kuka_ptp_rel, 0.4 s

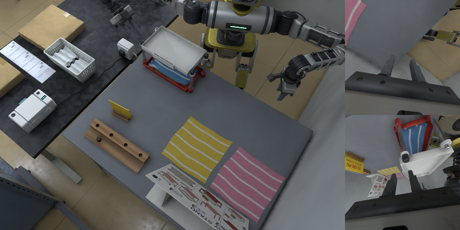R joints 93 130 -76 99 -42 104 -80, 169 -492 238, 34 63 -69, -88 48 0, 32. L joints 110 55 -91 113 106 -100 -30, 385 222 212, 0 0 -100, -100 -1 0, 41. Torso joints 333. Base. Camera 1080 -139 1236, -44 -8 -89, -17 99 -1

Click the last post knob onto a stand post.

R: PTP_REL {A1 -1.71, A2 -1.82, A3 1.11, A4 0.21, A5 -1.59, A6 -10.20, A7 9.51}
